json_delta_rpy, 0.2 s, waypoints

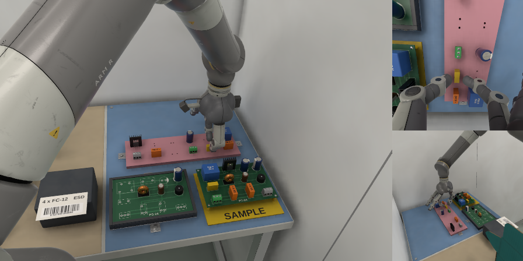R 607 -342 51, 5 1 -100, 99 14 5, 20, tips 0 -23 176, 30 124 157, 0 21 178, -30 125 157. Base. Camera -66 -209 633, 77 -10 -63, -8 -100 6

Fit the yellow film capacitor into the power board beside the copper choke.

{"arm": {"position": {"x": 0.0, "y": 0.0, "z": -14.0}, "rotation": {"roll": -0.1, "pitch": -0.1, "yaw": -0.2}, "grip": 0.06, "thumb": {"thumb_x": 0.0, "thumb_y": 6.7, "thumb_z": 0.0}, "index": {"index_x": 0.0, "index_y": 0.4, "index_z": -0.3}, "middle": {"middle_x": 0.0, "middle_y": -4.0, "middle_z": 0.0}, "ring": {"ring_x": 0.0, "ring_y": 0.3, "ring_z": 0.5}}, "base": {"forward": -0.1, "left": 0.0, "turn_left": 0.0}}
